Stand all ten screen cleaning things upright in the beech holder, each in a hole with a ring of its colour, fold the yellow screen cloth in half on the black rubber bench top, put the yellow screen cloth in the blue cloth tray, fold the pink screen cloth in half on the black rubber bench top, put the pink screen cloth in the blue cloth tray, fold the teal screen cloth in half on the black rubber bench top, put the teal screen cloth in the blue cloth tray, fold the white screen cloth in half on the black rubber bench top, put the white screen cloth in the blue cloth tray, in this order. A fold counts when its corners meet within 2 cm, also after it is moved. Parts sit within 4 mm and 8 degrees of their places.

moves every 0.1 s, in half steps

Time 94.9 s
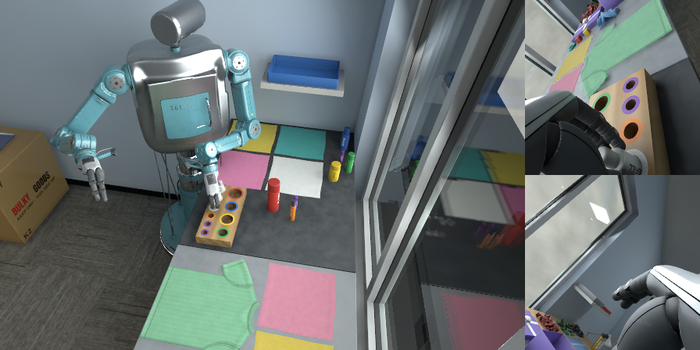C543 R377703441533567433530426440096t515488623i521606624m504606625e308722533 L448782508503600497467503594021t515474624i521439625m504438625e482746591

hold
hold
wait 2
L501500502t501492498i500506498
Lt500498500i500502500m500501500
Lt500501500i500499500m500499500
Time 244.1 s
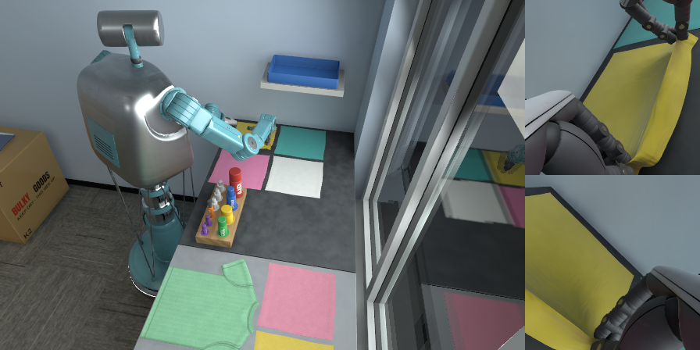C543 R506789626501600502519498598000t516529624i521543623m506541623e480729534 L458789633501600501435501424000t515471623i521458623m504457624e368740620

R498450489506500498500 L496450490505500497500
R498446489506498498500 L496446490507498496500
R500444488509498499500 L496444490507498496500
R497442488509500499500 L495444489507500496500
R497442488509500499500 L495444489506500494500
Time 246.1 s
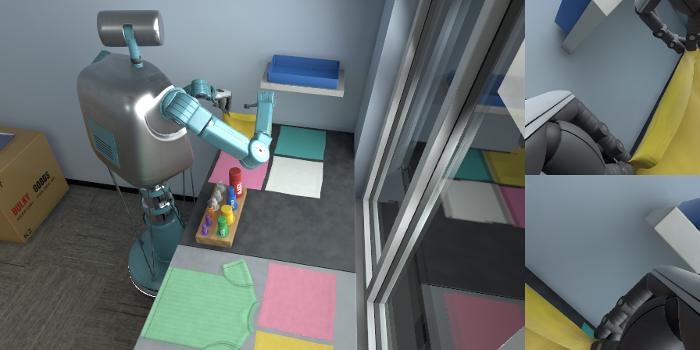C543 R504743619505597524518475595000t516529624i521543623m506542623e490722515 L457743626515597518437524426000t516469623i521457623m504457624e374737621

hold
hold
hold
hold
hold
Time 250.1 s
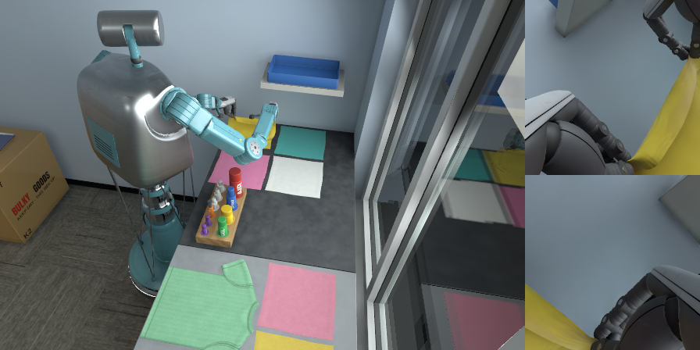C543 R510761636507592538517462591000t516529624i521543623m506542623e483728528 L462761644525592530440539430000t516468623i521456623m504457624e364739628

R506532532 L506532532
R506530532 L507530533
R509528532 L507530533
R509530532 L507530533
R509528532 L508530531
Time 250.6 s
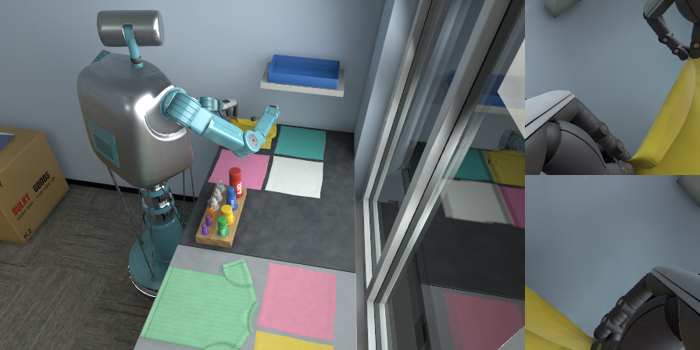C543 R512770646507592539517460590000t516529624i521543623m506542623e481727539 L464770653525592530440539430000t516468623i521456623m504457624e364738629

R507528529497502499500 L508526531
R505526527 L507524529498500501500
R506522525 L504522526
R505518523498500501500 L503518519e505492511
R503514517 L502514515e504494510
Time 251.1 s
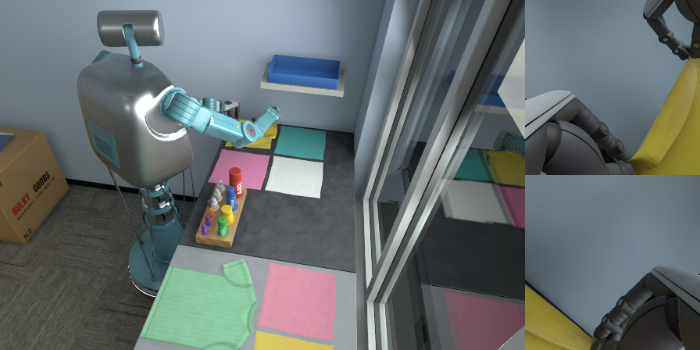C543 R513776653507593537518462591000t515529624i521543623m506542623e478723550 L465776660525592529440538430000t516468623i521456623m504457624e365737631

R503510512 L503510512
R503508508 L504508510498500501500
R502504506 L502504506
hold
hold
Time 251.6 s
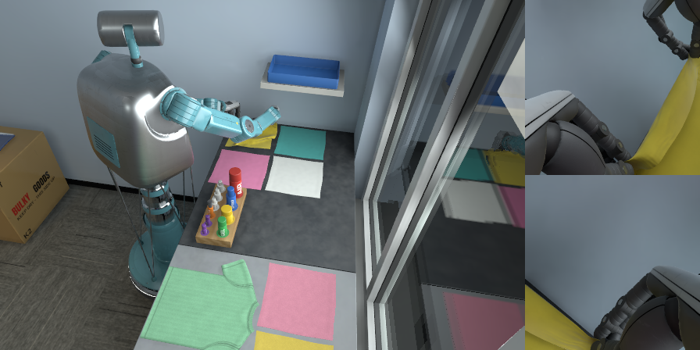C543 R514778655507593537518462591000t515529624i521543623m506542623e476721554 L466778662524593529440538430000t516468623i521456623m504457624e366736632

hold
R501500502 L500500500502502499500
R502498503502500499500 L499498503
R502494506505500497500 L502494506503500498500
R503490508508500497500 L501490509506500494500
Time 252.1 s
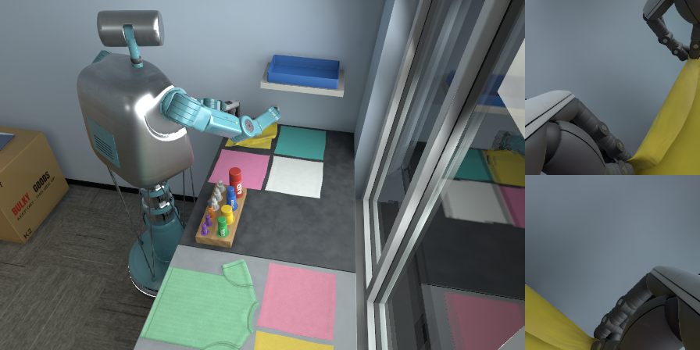C543 R514777656508592539518460590000t515529624i521543623m506542623e476721555 L466777663526592530440540431000t516468623i521456623m504457624e365736632

R502488511511498498500 L500488512509500492500
R501486513512498497500 L501486513511500491500
R502484515514500496500 L502484515511500491500
R502484515514500496500 L501486513511500491500
R503488512512500497500 L501488513509500492500
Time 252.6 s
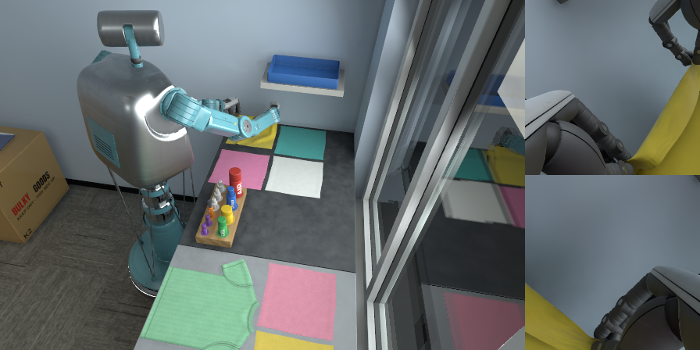C543 R514773660509587549516450585000t515530624i521543623m506542623e474722557 L467773667532587538443550435000t516468623i521456623m504457624e364736632

R503492508509500499500 L502490511507500493500
R502492506506500498500 L501492509504500495500
R500494504503500498500 L500496504502500496500
hold
L500500500
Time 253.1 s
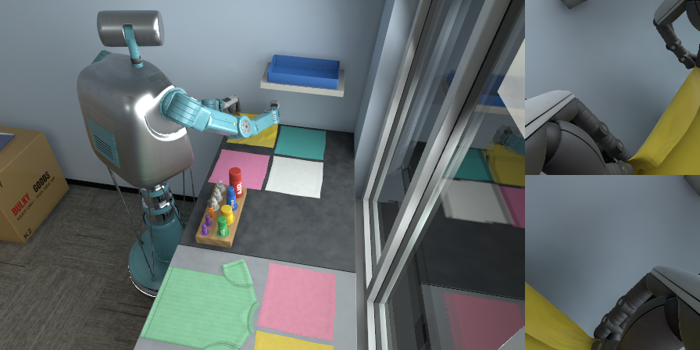C543 R515771661510584553515446583000t515530624i521543623m506542623e473722558 L467772669536584541445555437000t516468623i521456623m504457624e363737632

Rt503526491
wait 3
R501500497 L499500498
R501502494498500501500 L500500496498500501500
R501504490496500500500 L499502491496500505500
R499504487494500502500 L499504487494500506500
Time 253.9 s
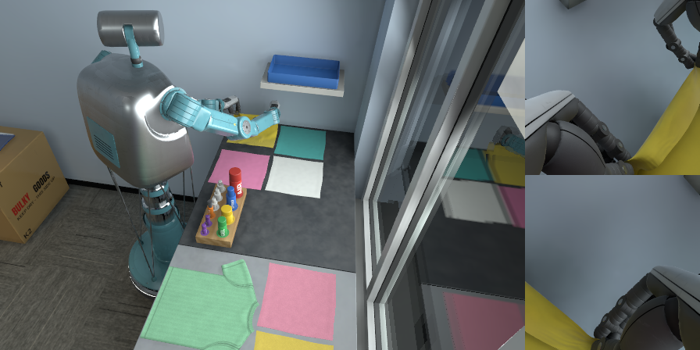C543 R515772661510585552516447583000t515530624i521544623m506542623e473722557 L467772668535584540445554436000t516468623i521456623m504457624e363737632

R498504482490500504500 L499506484493500507500
R498506475488500503500 L501508478491500508500
R495508470486500504500e529498463 L499508472489500509500
R495512465484500505500e527498464 L496510467487500513500
R494512464482500505500 L494512464485500514500
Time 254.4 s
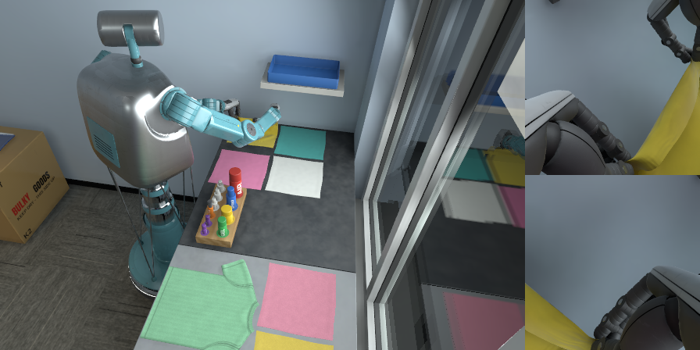C543 R514774653508590542517457589000t515530624i521544623m506542623e479723549 L466774661528591532440542432000t516468623i521456623m504457624e365737631

R492514460480500506500 L495514463485500514500
R493514459480500506500 L494514461484500515500
R493514459480500506500 L493514459484500515500
R492516460477500505500 L493516459484498515500
R492518460477500505500 L493516459485500514500e514498491
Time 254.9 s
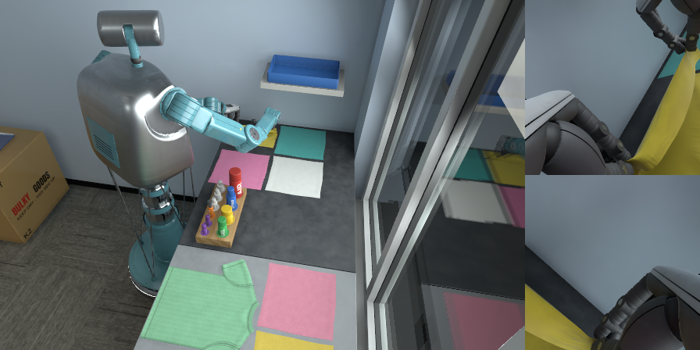C543 R512778642505597524518475595000t515530624i521544623m506542623e483723541 L465778650516597518437524426000t516467623i521456624m504457624e368737627

R494516464480500506500 L494516464485500514500
R493514467482500505500 L493514467487500513500
R493514471485500502500 L493514471488500510500
R494512475488500503500 L494514475489500509500
R497510481489500502500 L495510482491500508500
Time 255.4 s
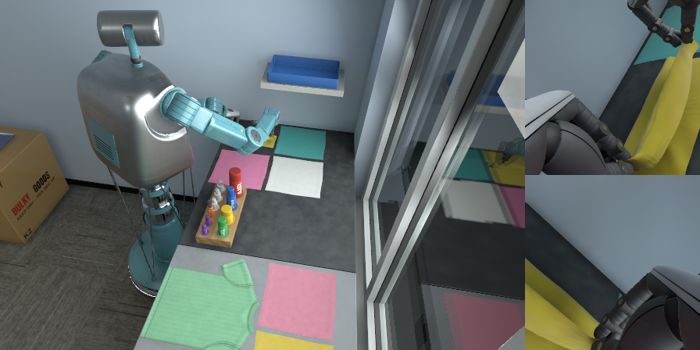C543 R510782633502600509519491598000t515530624i521544623m506542623e484723538 L463782641506600507435509425000t516467623i521455624m504457624e370737625

R498508485489500502500 L498508485493500507500
R498506489 L498506489496500505500
L498504494
R501500497498500501500 L498502497498500501500
R500500500
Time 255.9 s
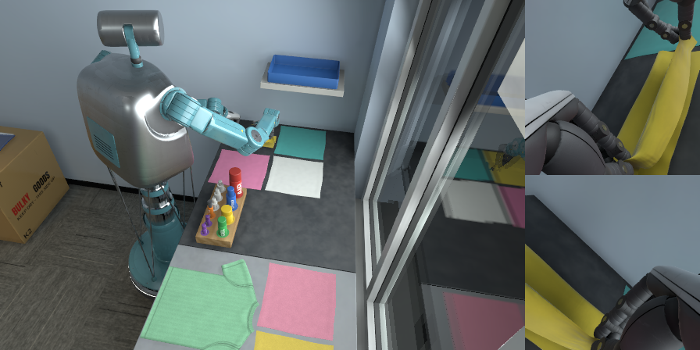C543 R510784630501600504519496598000t515530624i521544623m506542623e485723537 L462783638502600503435504424000t516467623i521455624m504457624e372737624

R500500500
hold
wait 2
R500502500 L500502500
R500506500498498501500 L500506500499500503500
R500510500496498500500 L500510500
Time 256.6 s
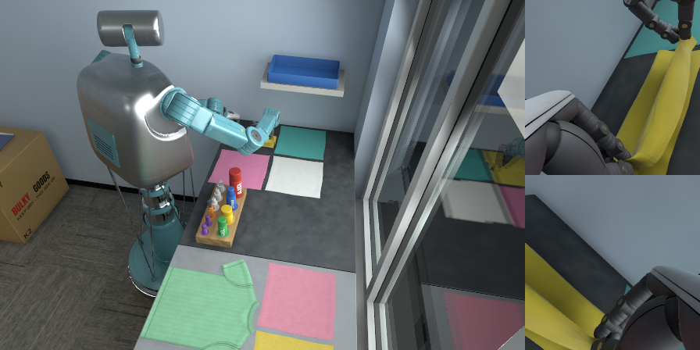C543 R510784630500600503519497598000t515530624i521544623m506542623e484723538 L462784638502600502435503424000t516467623i521455624m504457624e372737624

R501510502 L501512502498500501500
R500512504497500499500 L501512502497500502500
R500512504498500501500 L499510503
R500510504498500501500 L499510503
R502510506 L500510504
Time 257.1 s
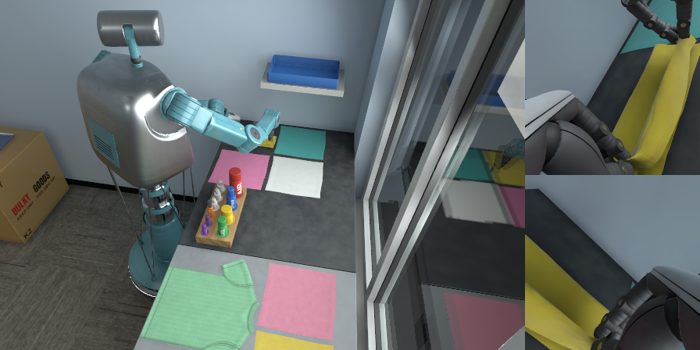C543 R510787631500600501518499598000t515530624i521544623m506542623e483723541 L462787639500600501435501424000t516467623i521455624m504457624e372737624

R503508508 L502510506
R503508508 L503508508
R503508508 L501508509
R503508508 L501508509
R503508508 L501508509
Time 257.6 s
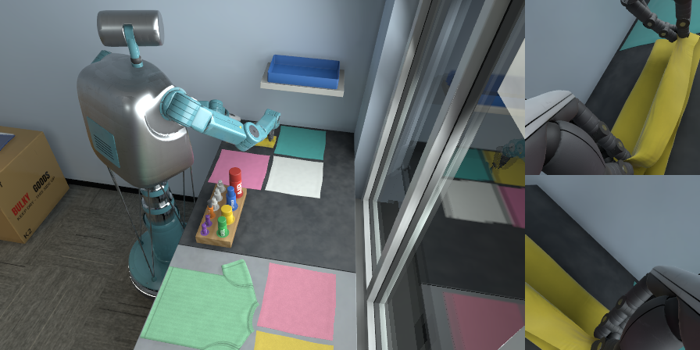C543 R510789633500600501518499598000t515530624i521544623m506542623e482722545 L463789641500600501435501424000t516467623i521455624m504457624e373736624

R501508509 L503508508
R502510506 L501510509
R503510508 L503510508
R503510508 L502508506
R503508508 L500508507
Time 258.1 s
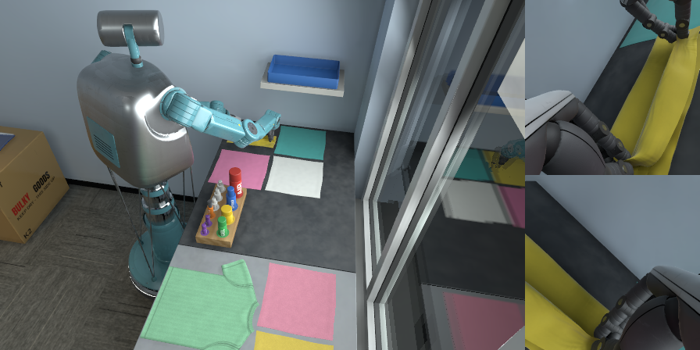C543 R511792635500600501518500598000t515530624i521544623m506542623e480722549 L463792643500600501435501424000t516467623i521455624m504457624e374736624

R502510506 L500510507
R502510506 L502510506
R502508503 L500508504
R501506502 L500506504
hold
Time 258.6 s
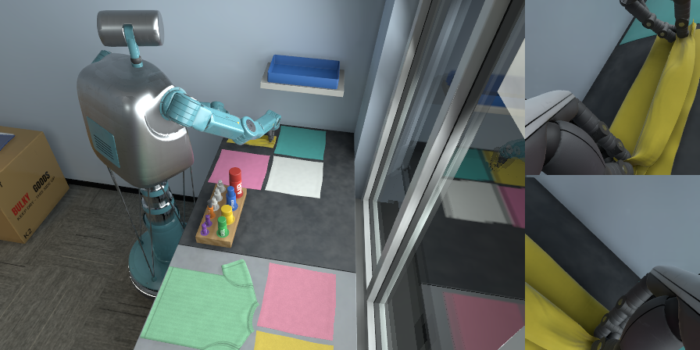C543 R511793636500600501518499598000t515530624i521544623m506542623e478721552 L463794644500600501435501424000t516467623i521455624m504457624e374736624

hold
hold
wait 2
Re492506503
L500500500
R500500500 L500498500
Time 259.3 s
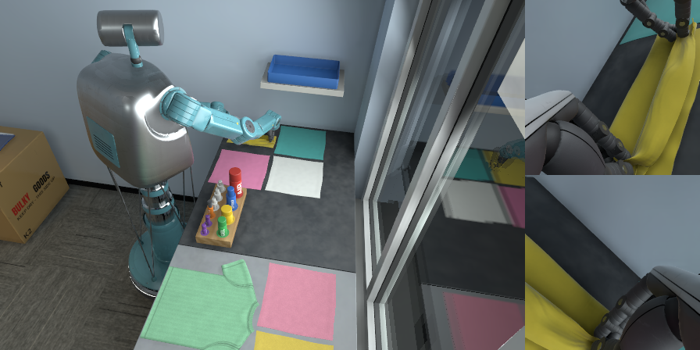C543 R511794636500600501519499598000t515530624i521544623m506542623e477721553 L463794644500600501435501424000t516467623i521455624m504457624e374736624

R500496500502500499500 L500494500502500499500
R501490502503500498500 L499486503503500498500
R502482503508500497500 L499482503505500497500
R502474506511500498500 L500474504507500493500
R502468506512500497500e503516472 L499470506509500492500
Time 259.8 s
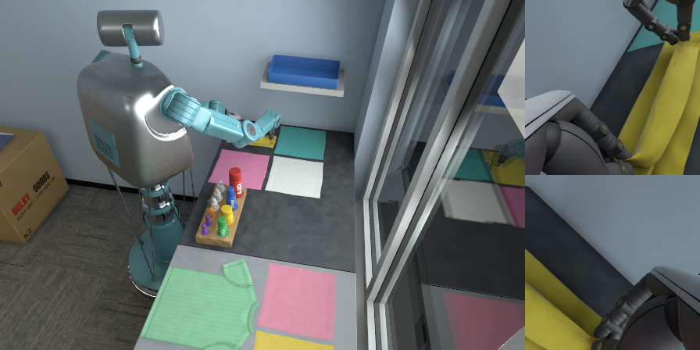C543 R511789638501600506519493598000t515530624i521544623m506542623e479723549 L464789645504600505435507424000t516467623i521455624m504457624e373736624

R502464506515500498500 L500462507511502491500
R503460508518500495500 L501460509513502487500e484502515
R503458512520500494500 L501460513515500486500
R505460516521500496500 L502460518515500486500
R506462520521500496500 L503462519515500486500
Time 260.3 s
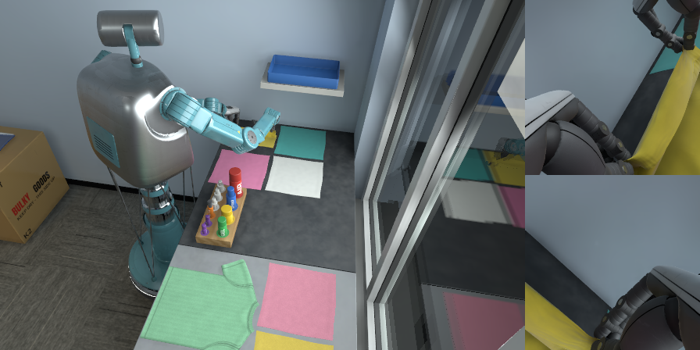C543 R512780641504598521518478596000t515530624i521544623m506542623e480726542 L464780648514598516436521426000t516467623i521456624m504457624e368737627

R505464523521500496500 L502464522516500485500
R505466523523500495500 L503466524516500485500
R506472525521500496500 L504472526518500487500
R507488529516500495500 L505486530514500489500
R507502533512500497500 L505502535509500492500
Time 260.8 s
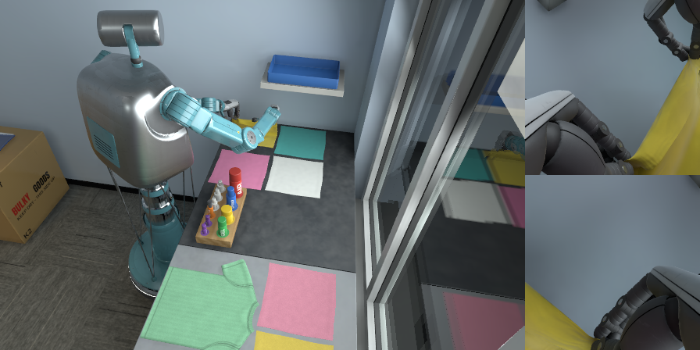C543 R513772649508591540517460590000t515530624i521544623m506542623e479726543 L466772656526592531440540431000t516467623i521456624m504457624e365737629

R507514538509500499500 L507514538506500494500
R509518537506500498500 L507518538504500495500
R508518535505500497500 L507518533504500495500
R509514530 L505516530
R509512522503500498500 L506512525503500498500
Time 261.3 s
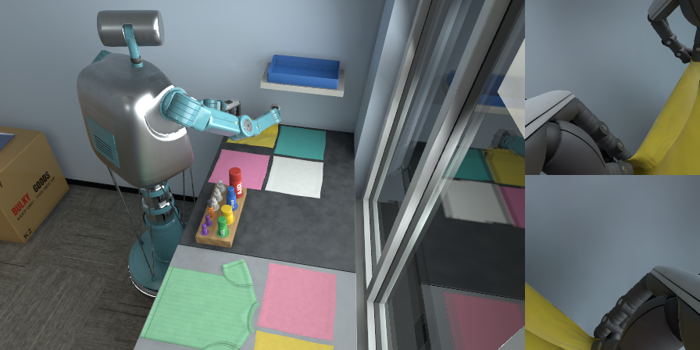C543 R515776658509589544517455588000t515530624i521544623m506542623e475721557 L467776665529589534441545433000t516467623i521456624m504457624e365736631

R505510518 L505510518
R499508513502500499500 L503506512502500499500e503496508
R495504508e495474527 L500504507e500496507
R497504502 Le499498503
hold
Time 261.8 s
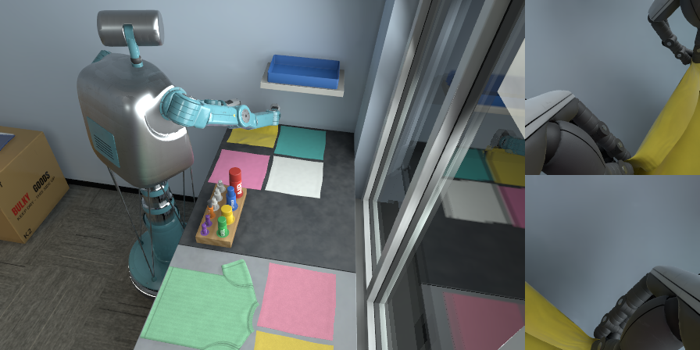C543 R515777660509588546517453587000t515530624i521544623m506542623e472714566 L468777668530589535442546433000t516467623i521456624m504457624e366735632

R500502500500498500500
Re500496504
R500500500
Re498496501
L500500500502500499500
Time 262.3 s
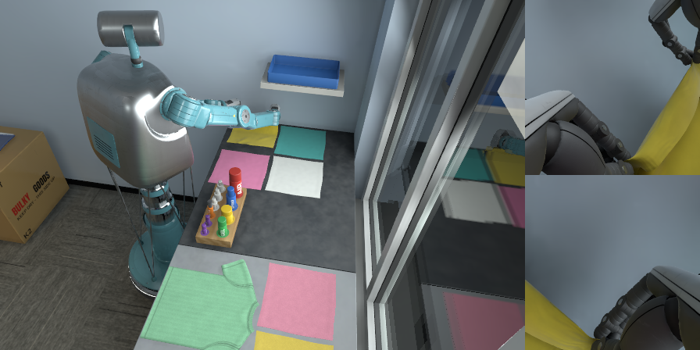C543 R515778660509588546516453587000t515530624i521544623m506542623e472714566 L468777668530589535442546433000t516467623i521456624m504457624e366736632

hold
hold
hold
hold
R503500498 L501500497498500501500
R504500495497502499500e502506492 L500500496
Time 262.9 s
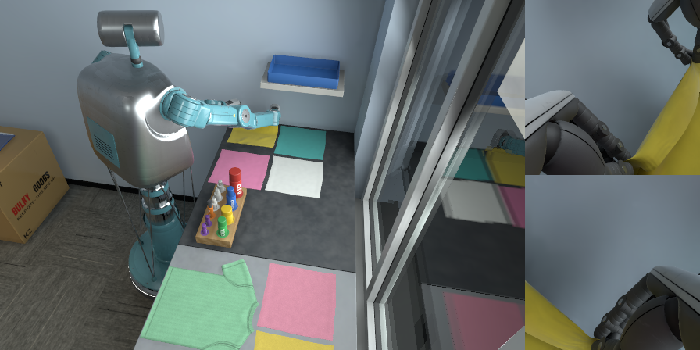C543 R515778660509589546516454587000t515530624i521544623m506542623e472713566 L468777668530589535442546433000t516467623i521456624m504457624e366736632

R506500491496502500500e507520477 L499502491497500502500
R501502487494500502500e511530465 L499504487495500503500
R499504484492500503500 L495504482493500507500
R496504479489500502500 L496504479491500508500
R493506474488500503500 L496506474489500509500
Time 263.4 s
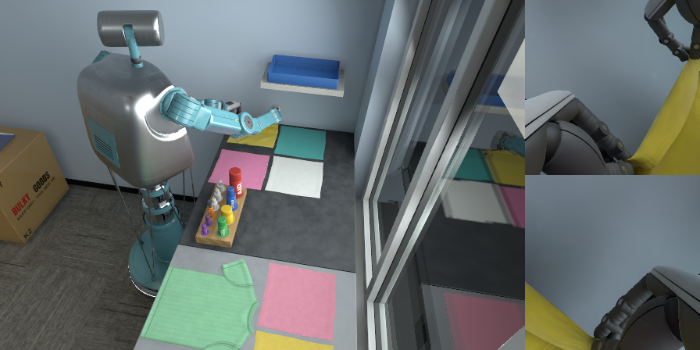C543 R515779656508592538517461590000t515530624i521544623m506542623e475719558 L467779663526592529440539430000t516467623i521456624m504457624e367736631

R493508471486500504500 L495508473489498509500
R495510473484500505500 L495510473488498510500
R495510473482500505500 L495512473487500513500
R495512473482502505500 L495512473485500514500
R496512472480502506500 L496512474485500514500
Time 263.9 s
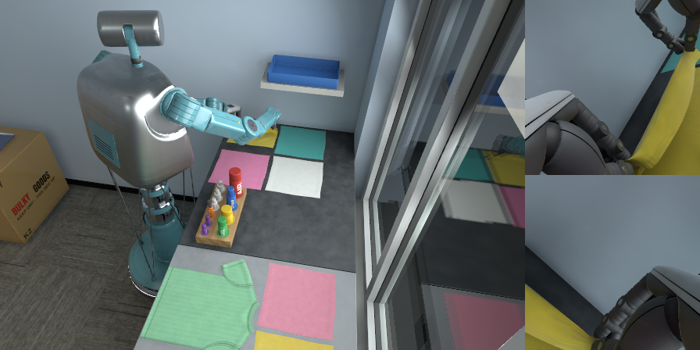C543 R514781649506596526518474595000t515530624i521544623m506542623e480720551 L466781656517597519437526426000t516467623i521455624m504457624e369736629

R497514473480500506500 L496514474485500514500
R495512477479498504500 L495514477484500515500
R494514480479500504500 L496514479484500515500
R497512483482500505500 L498512482485500514500
R499510487484500505500 L498510485488500510500
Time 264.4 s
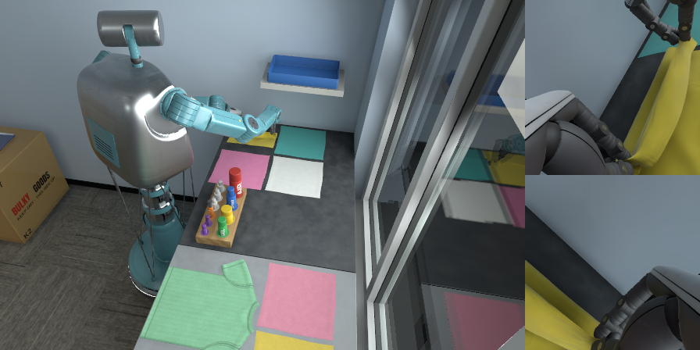C543 R512785642502600508519492598000t515530624i521544623m506542623e481718552 L465785649505600505435507424000t516467623i521455624m504457624e373735628

R498508489486500504500 L498508489491500508500
R497506492489500502500 L496506493494500506500
R500502496 L498504497496500505500
hold
hold
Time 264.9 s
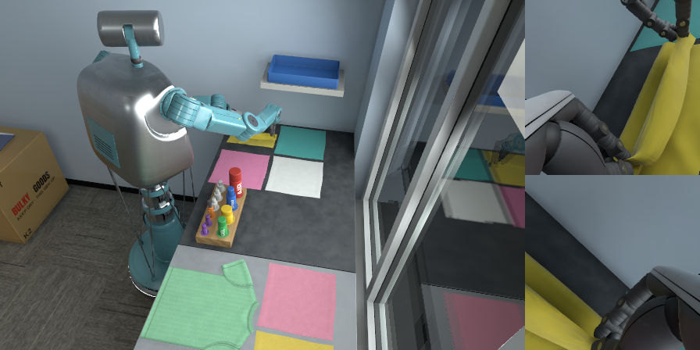C543 R512786640500600500519500598000t515530624i521544623m506542623e481717553 L464786647500600500435500424000t516467623i521455624m504457624e375734627

L500500500
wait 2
R503502501
R501504502 L499504503
R500506504502500499500 L500506504
R499508506504500500500 L499510506
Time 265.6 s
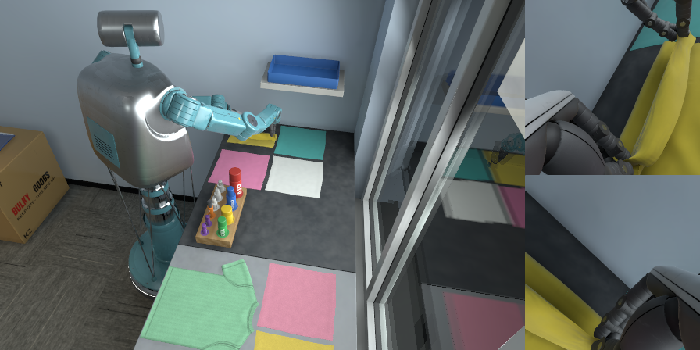C543 R512787640501600501519499598000t515530624i521544623m506542623e480717554 L464787648500600500435500424000t516467623i521455624m504457624e375734627

R499512506504500500500 L500512507
R500514507506498498500 L499514510502502499500e500496507
R502514511509498499500 L501514513
R502514511509500499500 L502514515
R503512508508500497500 L502512511
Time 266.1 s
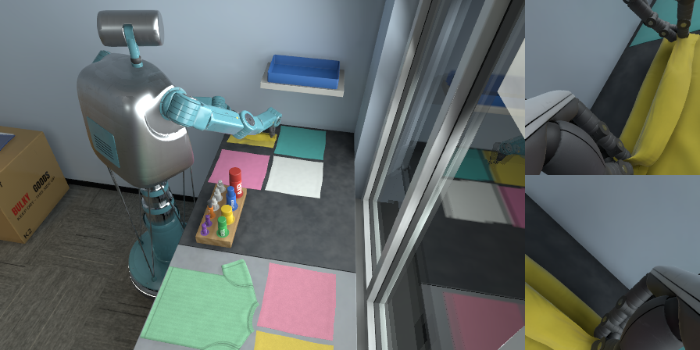C543 R512790643501600507519493598000t515530624i521544623m506542623e477718557 L465790650500600500435500424000t516467623i521455624m504457624e375733628

R502510506508500497500 L502510506
R501508497502500499500 L499508498
R498506489 L498504489
R497502483494500502500 L497502483
R497504481492500503500 L495502482
